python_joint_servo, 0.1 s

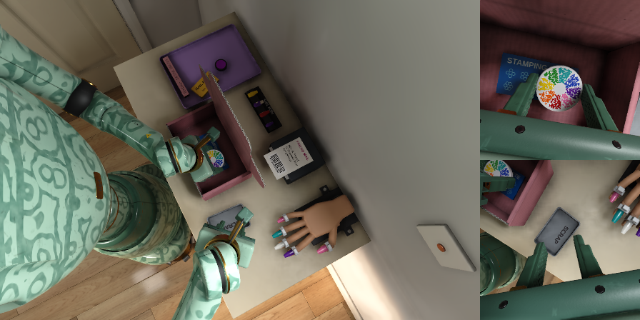R joints 29 37 -39 117 85 -109 26, 406 -153 164, 16 29 -94, 86 -51 -1, 37. L joints 13 1 -45 99 26 -114 95, 394 43 60, 37 10 -92, 24 -97 -1, 58. Torso joints 413. Base. Camera 430 -154 897, 4 21 -98, 98 -22 0
right.servo_j([0.508, 0.641, -0.684, 2.047, 1.488, -1.903, 0.453])
right.gripper.move(0.037)
left.servo_j([0.235, 0.023, -0.789, 1.722, 0.446, -1.985, 1.660])
left.gripper.move(0.058)
torso.move(0.413)
base.move(0.000, 0.000, 0.000)

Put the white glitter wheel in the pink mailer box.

left.servo_j([0.253, 0.053, -0.824, 1.677, 0.441, -1.913, 1.671])
left.gripper.move(0.055)
